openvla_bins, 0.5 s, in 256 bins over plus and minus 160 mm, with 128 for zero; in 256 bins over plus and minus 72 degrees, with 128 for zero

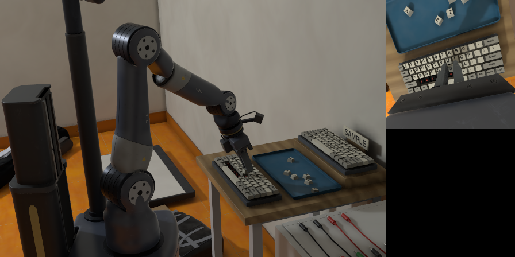R 162 111 1740, 38 82 43, 30 34 -89, 15. Camera 816, -6 -93 -37

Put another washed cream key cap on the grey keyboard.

128 134 130 128 128 128 29
